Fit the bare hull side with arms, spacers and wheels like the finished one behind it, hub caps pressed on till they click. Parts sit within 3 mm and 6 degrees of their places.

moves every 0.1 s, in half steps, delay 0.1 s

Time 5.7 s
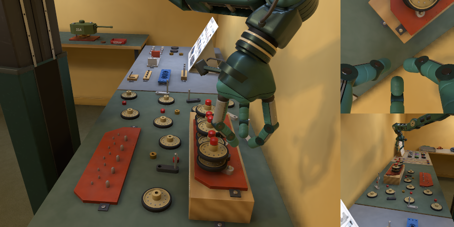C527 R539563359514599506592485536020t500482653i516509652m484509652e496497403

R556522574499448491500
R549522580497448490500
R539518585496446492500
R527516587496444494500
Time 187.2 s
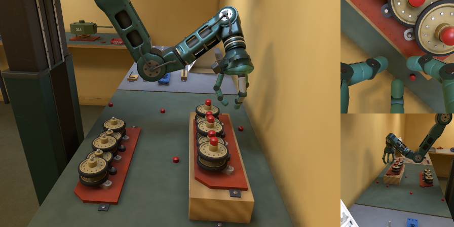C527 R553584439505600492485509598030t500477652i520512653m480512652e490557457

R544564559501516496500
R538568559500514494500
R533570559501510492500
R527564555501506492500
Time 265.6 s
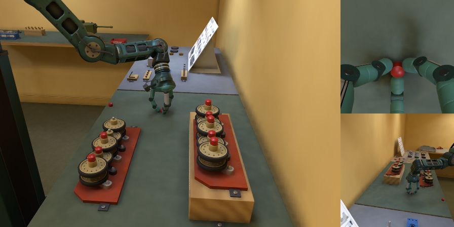C527 R494618496500600500467500595016t500484653i514508653m486508653e431552481

R494472487498498499500t500510495i486492492m514492492
R481450470498492499500
R469430450500490500500
R462426437500488500500
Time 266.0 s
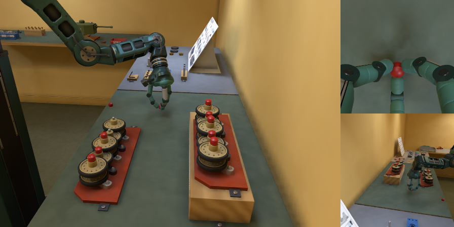C527 R491608490500600500463500593014t500485652i513508652m487508652e425557476

R457430431500486500500
R456438424499488502500
R453448421499488502500
R448466415499488502500
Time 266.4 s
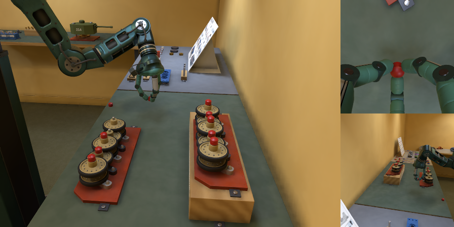C527 R481594473500600500454500589014t500485652i513508652m487508652e416563468

R446486410499490502500
R445496407498492499500
R445500407498494499500
R446500410
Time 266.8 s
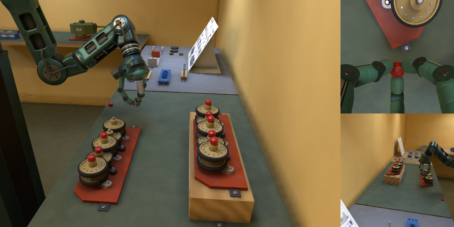C527 R469592453500600500449500586014t500485652i513508652m487508652e402567460

R446500410
R449502413
R453506421
R464512442497502501500
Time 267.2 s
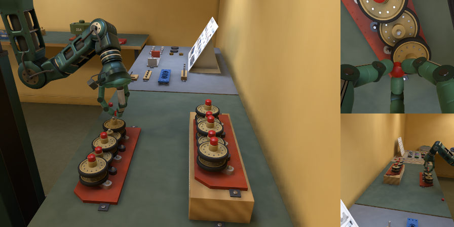C527 R457592434500600500448500586014t500485652i513508652m487508652e391568457

R477516464
R491510484
hold
hold
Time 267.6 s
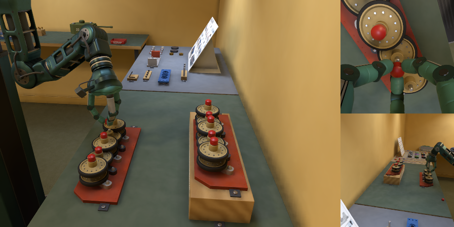C527 R454595429500600499449500586014t500485652i513508652m487508652e388568457

R501508503
R501516503
R499520502
R500520500
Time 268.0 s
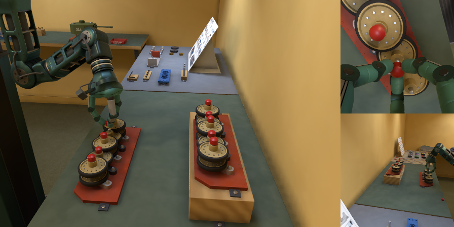C527 R454597430500600499449501586014t500485652i513508652m487508652e387568458

R500516500
R500514500
R500514500
R500514500
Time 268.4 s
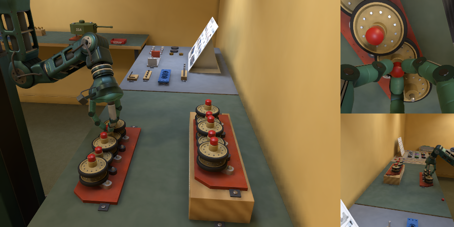C527 R454601430500600499449501586014t500485652i513508652m487508652e386568458

hold
R500502500
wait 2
Rt500505498i494496497m506496497
Rt500501500i499500500m501500500
Rt500499500i501500500m499500500
Rt500498500i501501500m499501500
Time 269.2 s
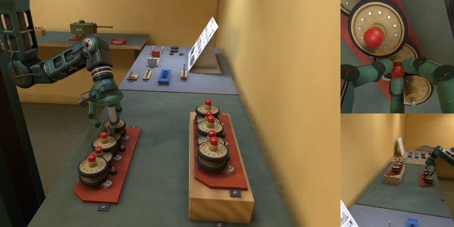C527 R454602430500600499449501586017t500484652i515508653m485508652e385568458

Rt500498500i502501500m498501500
Rt500497500i502501500m498501500
hold
Ri502501500m498501500
Rt500499500
hold
R500492500t500499500
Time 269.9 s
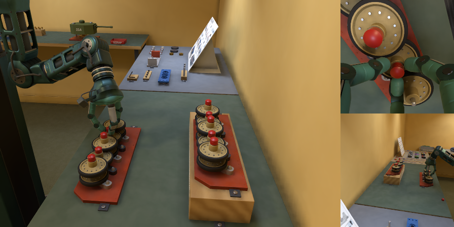C527 R454602430500600499449501586024t500480652i517510652m483510652e385568458

R500482500
R501482498t500504500i496497500m504498500
hold
Rt500504500i495497500m504498500
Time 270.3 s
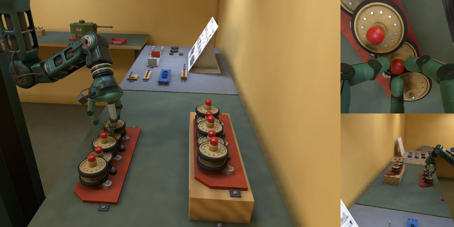C527 R454599429500600499449501586020t500482652i516509653m484509653e386568458

Rt500504500i495497500m504497500
Rt500504500i495497500m504497500
Rt500504500i495497500m505497500
Rt500505500i495497500m505497500
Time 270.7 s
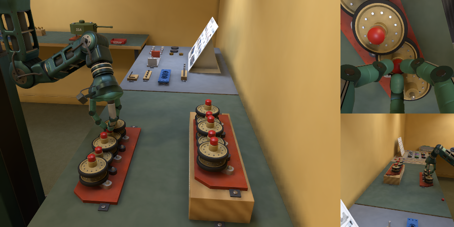C527 R454599429500600499449501586009t500487652i511506653m488507653e386568458

Rt500504500i499500499m500500499
R502504501t500505500
R502512501t500502499i493496497m507496497
R500516500t500504497i489494495m510494496
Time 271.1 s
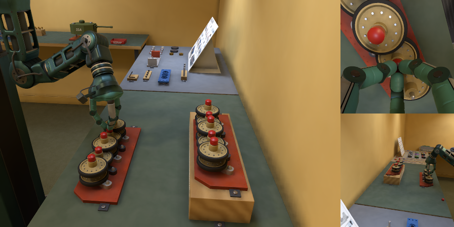C527 R454599429500600499449501586005t500491653i510506653m489506652e386568458

R499520502
R500526500
R500532500
R500534500
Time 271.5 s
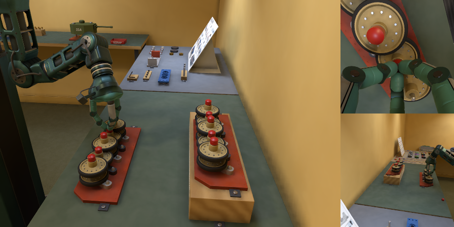C527 R454600430501600499449502586004t500491651i509505653m490506653e386568458

hold
hold
hold
R500516500t500502499i495497498m505497498
R500502500t500500501i499500500m501500500
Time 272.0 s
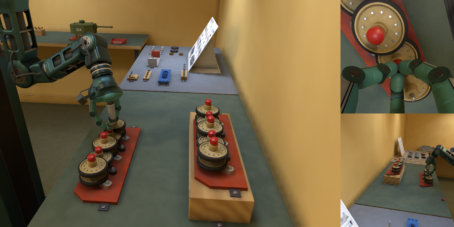C527 R454600430501600499449502586004t500491651i509505653m490506653e386568458

R500500500t500499500i501500500m499500500
R500500500500500500500t500498500i502501500m498501500
Rt500497500m498501500
R500504500t500497500i502501500m497502500
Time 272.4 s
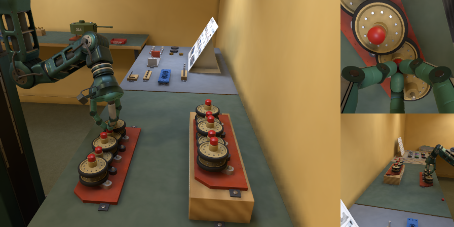C527 R454599429500600499449501586008t500490652i511506653m489507653e386568458

R500512500t500492500i508504500m493504500
R500516500t500501501i499500500m503498500
R500514500t500500501i498499499m502499499
R500508500t500506498i491495496m508495496
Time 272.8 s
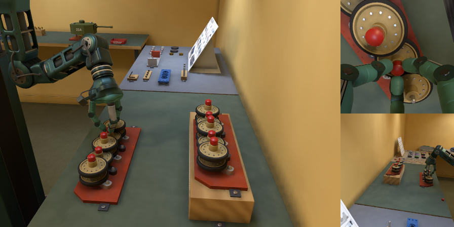C527 R454602429500600499449501586016t500485653i515508653m485509653e385568458

Rt500508496i488493494m510494494
Rm511494494
Rt500509496i488493494
Rt500510495i487492493m512493494
Ri486492492m513492493
Rt500511494i485491492m514492492
R500500500
R500498500t500507496i489494495m510494495
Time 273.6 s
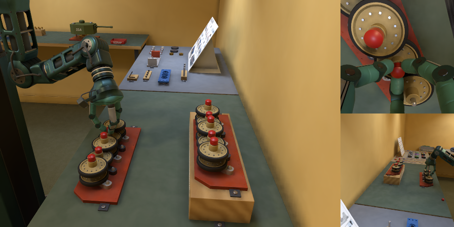C527 R454602429500600499449501586013t500486652i513508652m486508652e385568458

R502496501
R502496501
R500496500
hold
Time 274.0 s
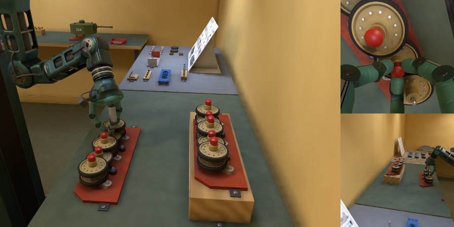C527 R454602430500600499449500586014t500485652i513508653m486508652e385568458

hold
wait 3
R498496499
hold
hold
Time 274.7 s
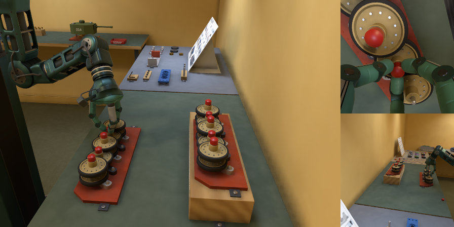C527 R454601429500600499449501586014t500485652i513508653m486508652e385568458

hold
R500502500t500504498i495497497m505497498
R500506500t500499500i499500500m501500500
Ri501500500m499500500
Rt500498500i501501500m499501500
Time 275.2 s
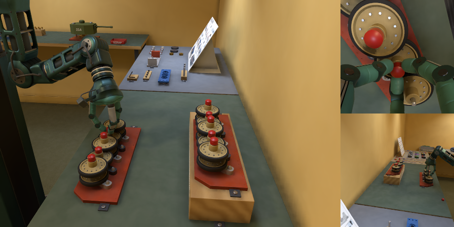C527 R454602429500600499449501586016t500484652i514508653m485508653e385568458

Rt500498500i502501500m498501500
Rt500497500i502501500m498501500
Rt500496500i504502499m496502499
Rm498501499
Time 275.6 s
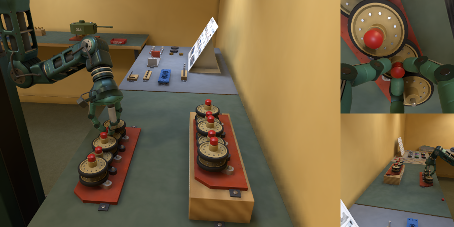C527 R454602429500600499449501586022t500481652i517510653m483510653e385568458

hold
hold
R500488500
R501474503
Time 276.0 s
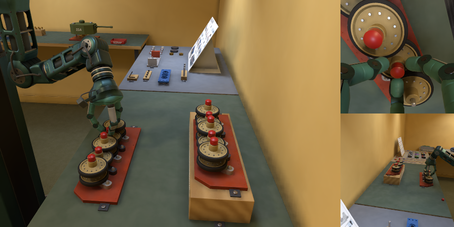C527 R454601429500600499449501586026t500479652i519511652m482511652e385568458

R497458514500498500500
R494452528500496500500t500498500i501501500m498501500
R489466553502490501500
R483486579502484501500
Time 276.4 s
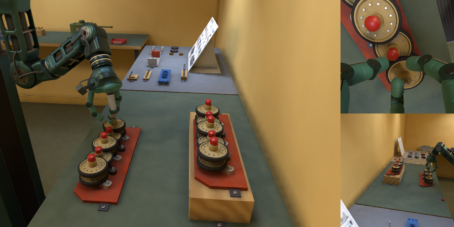C527 R453592436500600500446501584029t500477652i520511652m481511652e386568458

R480498595500482500500
R479500601500482500500
R479500603502480501500
R479500603502480501500
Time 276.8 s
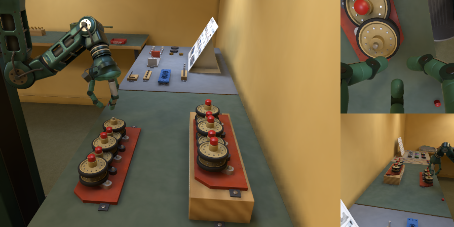C527 R448592458501600499434501575030t500477652i520512652m480512652e382568456

R479502603502482501500
R481504604502482501500
R481512604501480503500
R479522601501480503500
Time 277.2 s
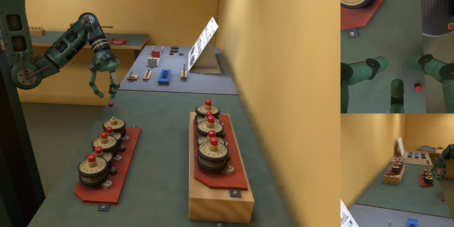C527 R444593480500600499424501565030t500477652i520512652m480512652e386568456

R482538596502482501500
R482552587504484501500
R484560584504484501500
R487560576502486501500
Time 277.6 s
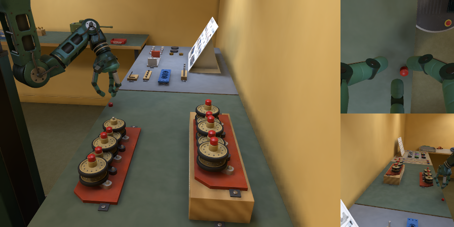C527 R440603500500600499416501554030t500477652i520512652m480512652e389568459

R489546558502490501500
R493530536502494501500
R497514518
hold
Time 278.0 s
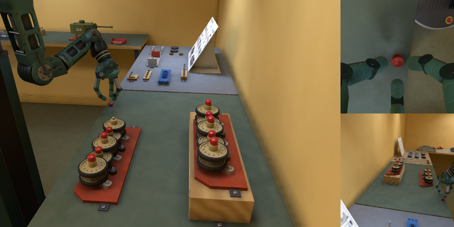C527 R438611509500600499413500550030t500477652i520512652m480512652e391568462

hold
hold
hold
hold
R501502498
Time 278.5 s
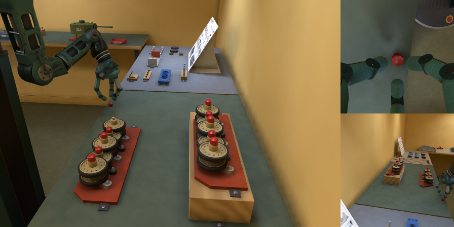C527 R438611509500600500413500550030t500477652i520512652m480512652e391568462

hold
hold
hold
R500512500
R499524502
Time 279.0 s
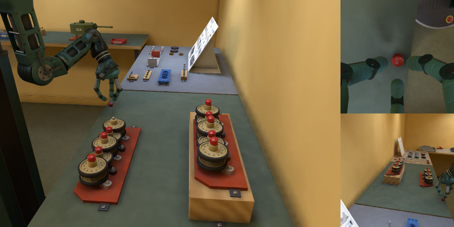C527 R438611509500600500413500550030t500477652i520512652m480512652e391568462

R499528502
R498528499t500502500i498499500m502499500
R500522500t500504500i496498500m503498500
R500512500t500504500
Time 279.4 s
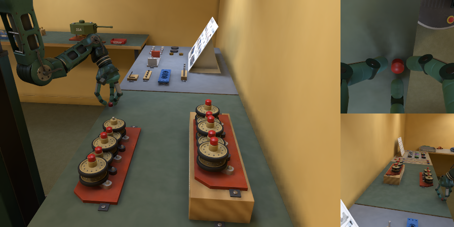C527 R438617509500600500413500550028t500478652i519511652m481511652e390568461

Rt500504500i496498500m504498500
Rt500504500i496498500
Rt500504500i496498500m504498500
Rt500504500i496498500m504498500
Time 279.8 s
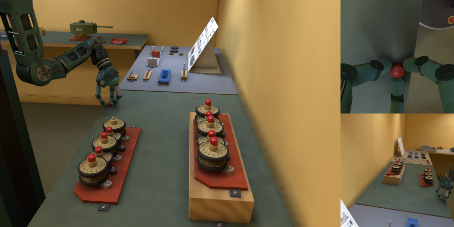C527 R438618509500600500413500550018t500483652i515509653m484509652e390568461

Rt500501500i499499500m501500500
R501498498t500504498i494496497m505497497
R502488494t500508496i489494494m510494494
R503472486500502500500t500510494i486492491m513492492
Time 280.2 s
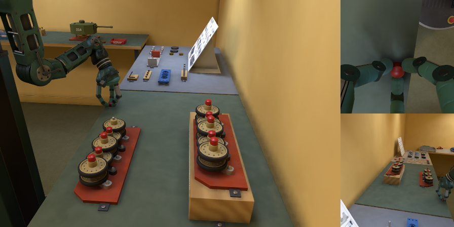C527 R438617508500600500413500550015t500485652i513508653m486508652e390568461

R509448465500506500500t500510495m512493493
R515428442500512500500
R519424426500516500500i488493493
R522430418500516500500
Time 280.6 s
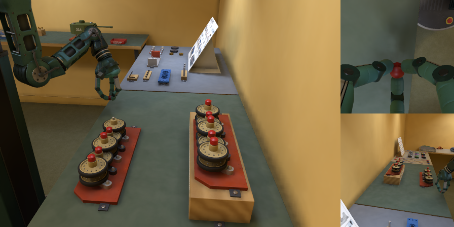C527 R441603497500600500418500557014t500485652i513507652m486508651e388568458

R523438415498516499500
R525446411498518499500
R525466403498520499500
R528486395498520499500
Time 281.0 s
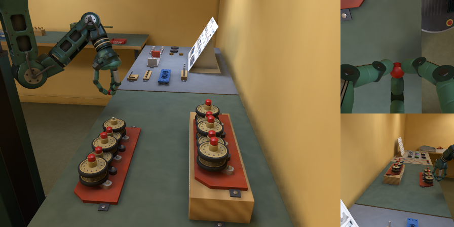C527 R446592477500600501426500568014t500485652i513507652m486508651e386568456

R529496393498520499500
R529500393498522499500
R529502398498520499500
R529502406498518499500
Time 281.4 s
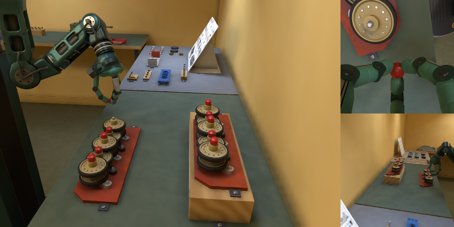C527 R452591454500600501438499578014t500485652i513507652m486508651e386568457

R521500431498514499500
R513500458498508499500
R506502479498504499500
hold
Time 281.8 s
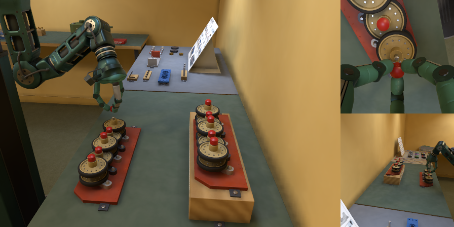C527 R455591443500600501443500582014t500485652i513507652m486508651e389568457

hold
hold
R502500501
hold
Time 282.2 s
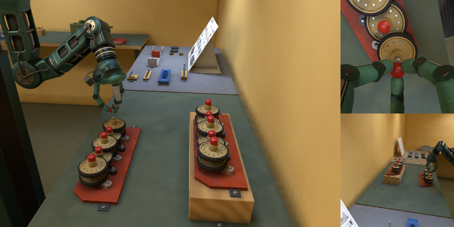C527 R455591443500600500444500583014t500485652i513507652m486508651e389568458

R500508500
R497516501
R497518501
R500518500
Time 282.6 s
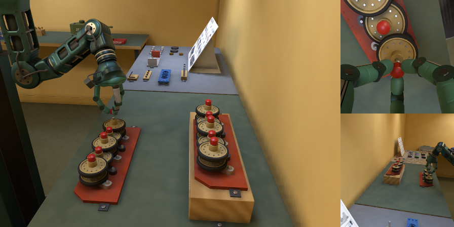C527 R455594443500600500444500583014t500485652i513507652m486508651e387568457

R502516501
R500516500
R500514500
R500512500
